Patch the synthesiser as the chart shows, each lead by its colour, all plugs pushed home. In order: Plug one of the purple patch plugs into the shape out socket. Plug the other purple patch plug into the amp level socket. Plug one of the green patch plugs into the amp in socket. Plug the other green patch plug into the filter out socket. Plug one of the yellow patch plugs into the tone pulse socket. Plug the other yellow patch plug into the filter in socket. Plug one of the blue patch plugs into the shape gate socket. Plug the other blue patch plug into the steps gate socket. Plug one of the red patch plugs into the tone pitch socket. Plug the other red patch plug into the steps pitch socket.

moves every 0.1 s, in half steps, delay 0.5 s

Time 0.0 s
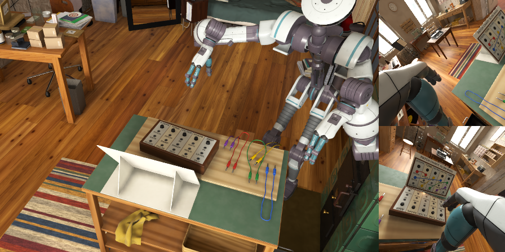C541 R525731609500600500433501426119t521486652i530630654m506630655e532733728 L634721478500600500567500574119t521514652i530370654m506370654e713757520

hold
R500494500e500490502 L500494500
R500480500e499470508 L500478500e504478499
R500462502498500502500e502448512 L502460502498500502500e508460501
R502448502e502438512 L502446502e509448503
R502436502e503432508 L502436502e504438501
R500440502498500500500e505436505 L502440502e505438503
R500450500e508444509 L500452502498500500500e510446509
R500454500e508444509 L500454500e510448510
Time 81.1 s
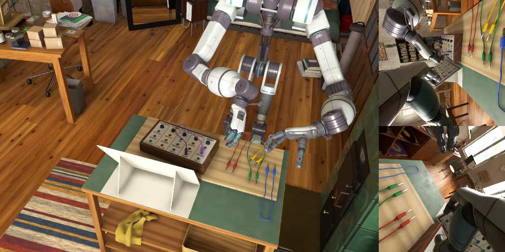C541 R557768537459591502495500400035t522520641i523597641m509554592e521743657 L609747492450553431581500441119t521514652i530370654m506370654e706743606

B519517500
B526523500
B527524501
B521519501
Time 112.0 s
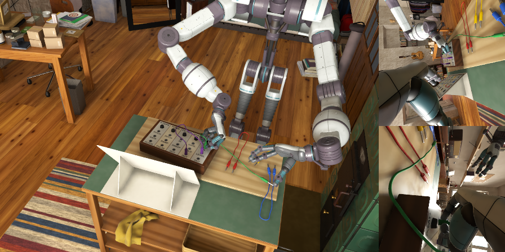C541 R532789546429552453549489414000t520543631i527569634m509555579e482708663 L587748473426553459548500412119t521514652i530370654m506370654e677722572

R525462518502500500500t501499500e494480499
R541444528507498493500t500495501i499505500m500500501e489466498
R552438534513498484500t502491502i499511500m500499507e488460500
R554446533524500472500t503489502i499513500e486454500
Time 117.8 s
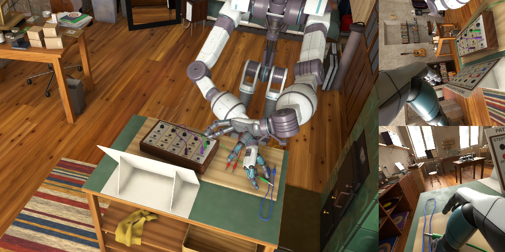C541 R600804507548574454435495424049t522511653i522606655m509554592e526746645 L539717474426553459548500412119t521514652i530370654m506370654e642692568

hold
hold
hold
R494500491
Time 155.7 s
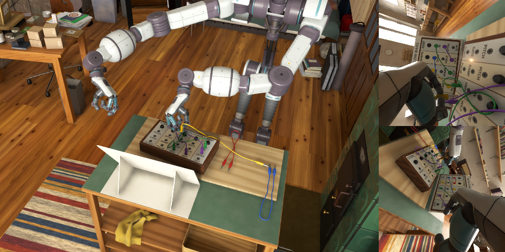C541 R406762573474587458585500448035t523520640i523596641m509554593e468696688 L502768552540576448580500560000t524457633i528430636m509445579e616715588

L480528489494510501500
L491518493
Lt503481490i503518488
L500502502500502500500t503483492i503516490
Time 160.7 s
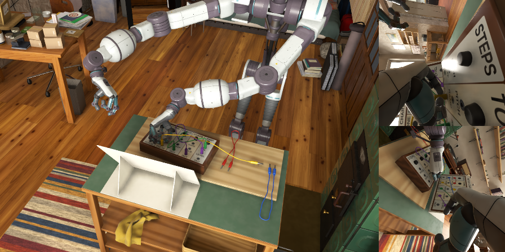C541 R407762573474587458585500448035t523520640i523596641m509554593e468696688 L480789549518561423596506527000t521456632i528430636m509444578e606726602

L502502498t501500500i500501500
L502500498t500501500i500499500
L500496500500500500500
L496478515t500501500i500499500
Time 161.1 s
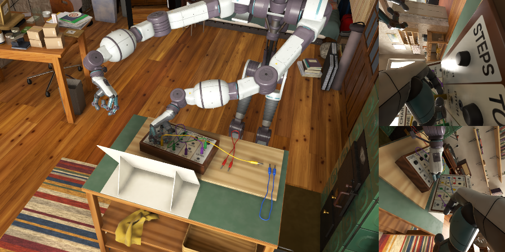C541 R407762573474587458585500448035t523520640i523596641m509554593e468696688 L480790549518561423596507527000t521456632i528430636m509444578e606726603

L492456534502500502500t500501500i500499500
L485436557514500502500t501505500i500494499m500501502
L482432572527500504500t502509501i499490499m500502508e500476486
L475434577542502507500t502511501i498489499m500502509e495460481
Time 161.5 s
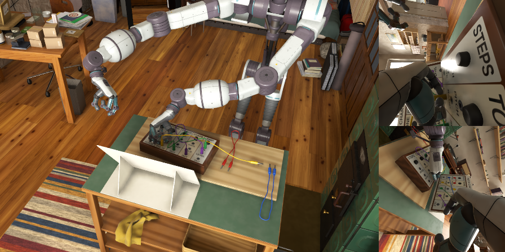C541 R406762573474587458585500448035t523520640i523596641m509554593e468696688 L480790549518561423596506527000t521457632i527429637m509444578e606726602

L474444575554502507500t502511501i498489499m500501509e493442473
L477452567554502507500t501511502i498490499m500500507e491432471
L481464556546500506500t498511507i498490503e492440475
L489480532529500503500t499508508i498492506e496464487
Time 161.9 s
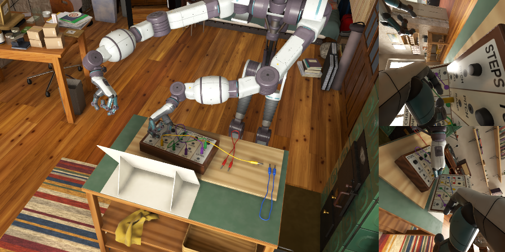C541 R406761573474587457585500448035t523520640i523596641m509554593e468696688 L478781556517564425596506527004t521459632i527426636m509444579e607724600

L496494513t499504505m500500501e499488494
L498500502504500501500t500501501i499498503
Lt500500499
Rt501502497i501498497 L502500498
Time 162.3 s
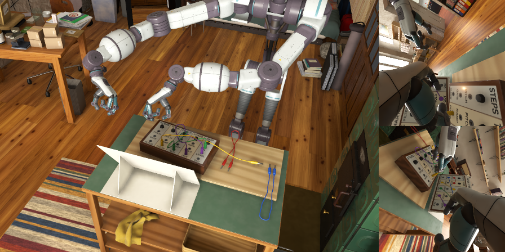C541 R406761573474587457585500448035t523520640i523596641m509554593e468696688 L474770572512586450596502527024t523473634i525412635m509446590e606713595

Rt501505494i501495494 L515496483500502500500t501500499
Rt501508494i502492495 L535492466498506498500
Rt501510496i502491497 L557486444494516499500
R504498497t500508499 L573482427489528498500e591482436
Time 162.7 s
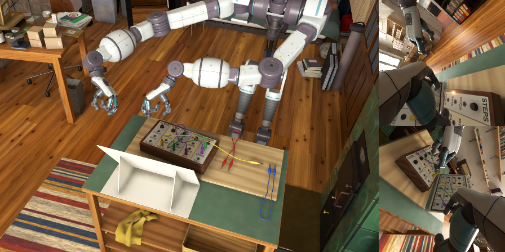C541 R406762573474587458585500448035t523520640i523596641m509554593e468696688 L472767577511591461596500527035t522481641i523404641m509446592e606709593

R518484497t500506500i500495500 L587478414486534498500e608474429
R537470494502502500500t500502500i500496500 L592476409484538499500e619472433
R567468491508508497500 L594478411484540499500e624474441
R595470486511514492500t500501500 L594476411484542501500e623468447
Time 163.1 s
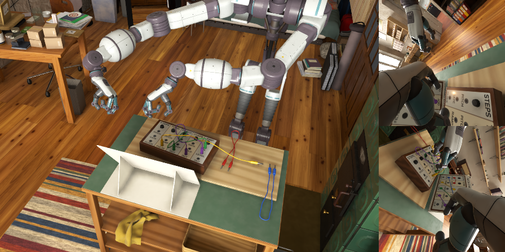C541 R406762573474587457585500448027t524525635i524591636m509554593e468696688 L475766574510591460597500525035t523480640i523404641m509446592e609709590

R614478481516518487500t500499500 L594476407484542503500e622462455
R622484477518520485500t501502499i501496499m500500499 L595480405484542503500e620458464
R622492475517522483500t500500499i500499500m500501500 L590480410485540505500e609452471
R614496481517522483500t500502500i500499500 L587484414485538507500
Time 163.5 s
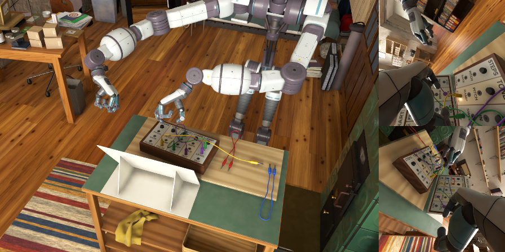C541 R410758572474587458585500447014t524533633i526583635m509554593e467695692 L491761556500586449600501502035t523480640i523404641m509446592e631704575

R599498483515518483500i500502501m500500501 L574482425487534506500
R583502486512516486500 L562486437491530506500
R571502488510514486500i500501500 L555488444493526505500
R569504488510514486500e500494488 L553488444491524506500e552550507
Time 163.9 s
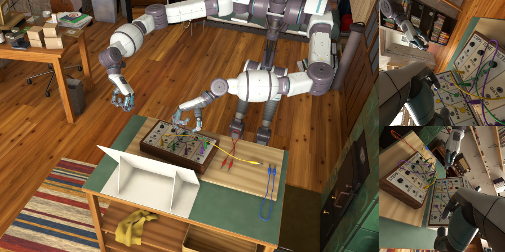C541 R433753568476593471578501437013t524534633i526581635m509554593e464690700 L510756537482578440596500471035t523480640i523404641m509446592e656697565

R575504485510516486500e502492486 L557490442491526508500e548592520
R581504484510516486500e503496483 L564492436491528508500e539598526
R586502483510516486500e505500481 L568488432490530510500e526574522
R599508483511520482500e506502477 L574490425490534510500e513552516
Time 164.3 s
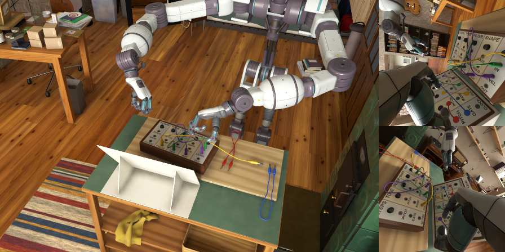C541 R454753564483597485568501426012t524535633i526581635m509554593e464689698 L525752520463571440586500448035t523481640i523404641m509446592e674688562

R614514481512522478500e507506470 L578494420490536512500e498536511
R620516478512524476500e511508468 L571496427490532512500e483520507
R622518477512524476500e513512467 L557502442491526510500e474508502
R622518479510526476500e513514467 L540506459495516505500e478500500
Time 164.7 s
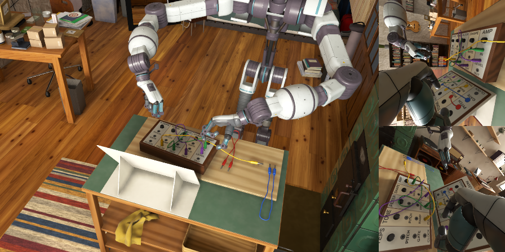C541 R470754562491599494559500419011t524536633i526581635m509554593e464688696 L536749508449565444574501433035t523481640i523404641m509446592e684703565

R621524482510526474500e513518467 L522512476498506502500
R621526482508524472500e515522469 L508508488
R618526480506524475500e517524469 L503502495500500498500
R621532482504524475500e519528468 L500500500
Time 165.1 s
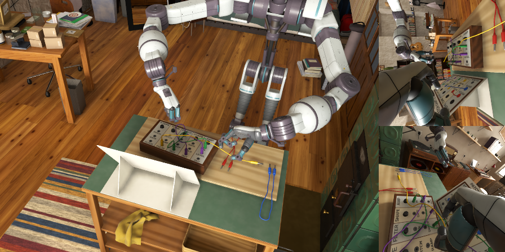C541 R494756558505600503545500411011t524536633i526581635m509554593e466689689 L551747493430556455555501416035t523481640i523404641m509446592e685711568

R619536482504524473500e519532468
R619540482502524473500
R614544481502526475500
R612550481500524476500
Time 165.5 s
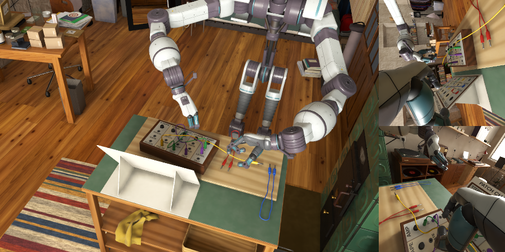C541 R521761553525597507527501404011t524536633i526581635m509554593e469692682 L557748487425552459548501412035t523481640i523404641m509446592e681712568

R610556481498524476500
R609566484498522476500
R603574485496520478500e552596483
R587582485497518482500e558600492
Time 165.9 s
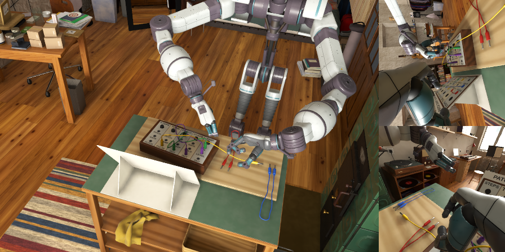C541 R547768548543590505510500400011t524536633i526581635m509554593e473699674 L557748487425553459548501412035t523481640i523404641m509446592e681711567

R571586488498516486500e559600500
R549582490497510492500e551582504
R530574495e541558501
R513552496e527536502
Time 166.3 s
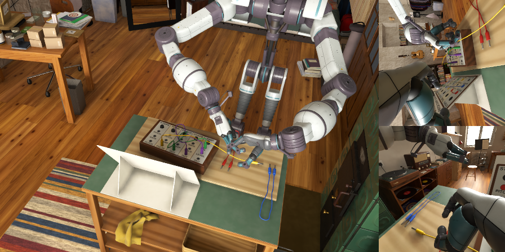C541 R571779544558581496493501400011t524536633i526581635m509554593e481713668 L557748487426553459548501412035t523481640i523404641m509446592e681711567

R506536499e517522503
R500522500e509514503
R500508500e502506502 L500500500
hold
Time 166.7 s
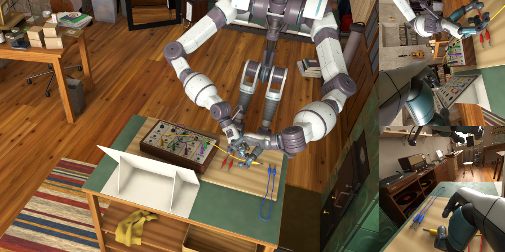C541 R588796541566575489483501401011t524536633i526581635m509554593e493732666 L557748487426553459548501412035t523481640i523404641m509446592e681711567

hold
hold
R504502499500502498500
R508504499
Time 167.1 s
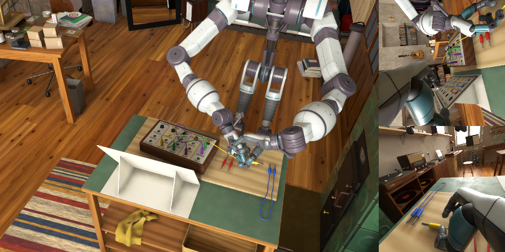C541 R590804540566575488482500402011t524536633i526581635m509554593e497737666 L557748487426553459548501412035t523481640i523404641m509446592e681711567

R512506500500502500500
R512504498
R510506498500502500500
R510506498
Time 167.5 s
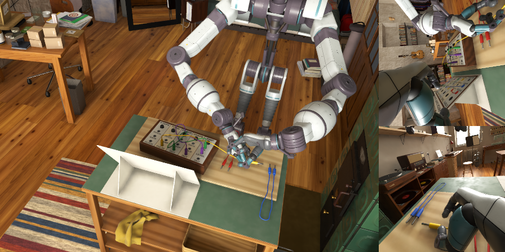C541 R590804540565575488482500402011t524536633i526581635m509554593e497737666 L557748487426553459548501412035t523481640i523404641m509446592e681711567

R510506498500502500500
R510506498
R510506498500502500500
R510506498
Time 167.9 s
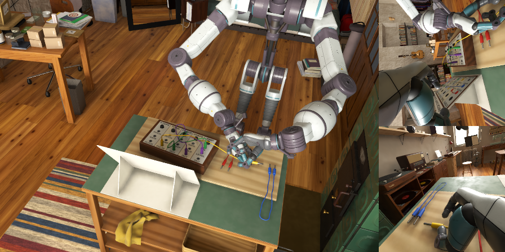C541 R592805540566574487481500402011t524536633i526581635m509554593e499739666 L557748487426553459548501412035t523481640i523404641m509446592e681711567

R510508498
R508510499
R506512499
R504512499
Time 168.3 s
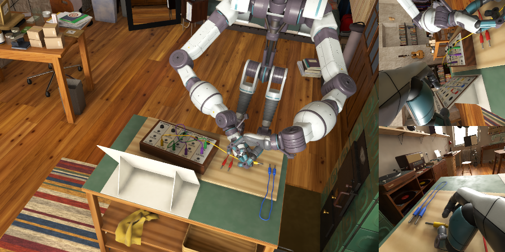C541 R594807539566574487480500402011t524536633i526581635m509554593e501742666 L557748487426553459548501412035t523481640i523404641m509446592e681711567

R504510499
R502510500
R502512502
R502500500
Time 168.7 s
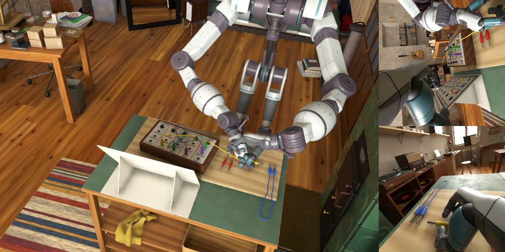C541 R596808539566574486479500402011t524536633i526581635m509554593e503744666 L557748487426553459548501412035t523481640i523404641m509446592e681711567

R502498500
Rt499499501
Rm499500500
hold
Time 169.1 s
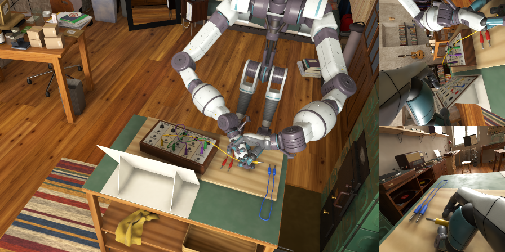C541 R596810539566574486479500402011t525536633i526581635m509554593e504745666 L557747487426553459548500412035t523481640i523404641m509446592e681711567

hold
hold
hold
Rt500503500i500497500
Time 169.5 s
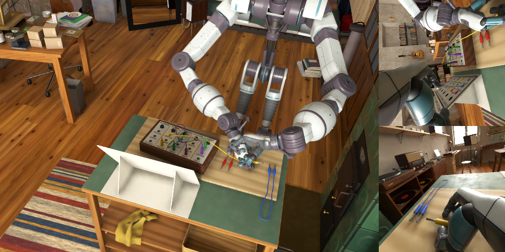C541 R597810539565574486479500402012t524536633i526581635m509554593e504745666 L557748487426553459548501412035t523481640i523404641m509446592e681711567

Rt500505500i500495500m501500500
hold
Ri501495500
Ri501495500
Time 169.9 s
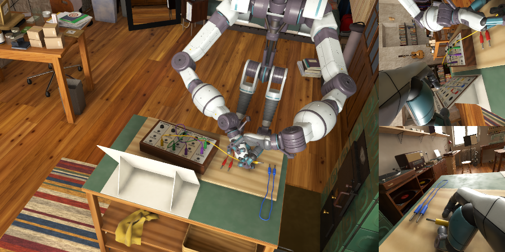C541 R597810539566574486479500402012t524535633i526581635m508554593e504745666 L557748487426553459548501412035t523481640i523404641m509446592e681711567

Rt500502500i501495500
Rt499503500i500495500
Rt500504500i500498500
Rt500502499i500498499
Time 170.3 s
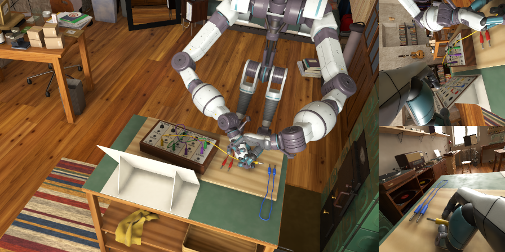C541 R597810539566574486479500402005t524540634i526577635m509554593e504745666 L557748487426553459548501412035t523481640i523404641m509446592e681711567

Rt501505497i501495497m500500497
Rt501508496i502492496m500499496
hold
Rt500505498i501495498m500500496
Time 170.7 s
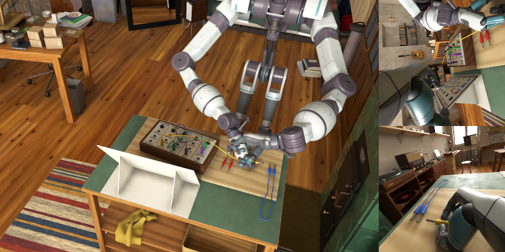C541 R597810539566574486479500402001t524541634i527571636m509554593e504745666 L557748487426553459548501412035t523481640i523404641m509446592e681711567

Rt500503499i500497499m500500496
Rm500500496
Rm500500496
hold
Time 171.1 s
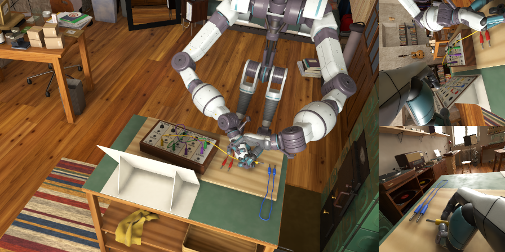C541 R597810539566574486479500402000t525542633i528570635m509554590e504745666 L557748487426553459548501412035t523481640i523404641m509446592e681711567

R500494502t501505498i501495498m500501498
R500482502t501508497i501492496m500501498
R494464501t501509496i501491495m500501498
R486446502t501510496m500501498
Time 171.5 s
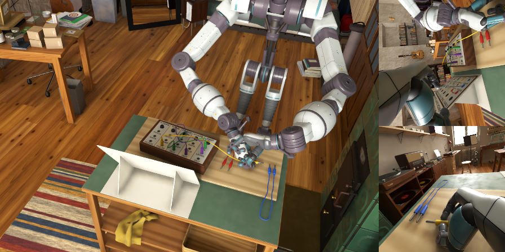C541 R597810539566574486479500402000t524542633i527571636m509554585e504745666 L557748487426553459548501412035t523481640i523404641m509446592e681711567

R475428506501498506500t502511495i502490495m500501498
R456414514503494518500e446426491
R438412519505488532500t502513494i503488493m500500499
R422418521507482541500t502515493i503486492
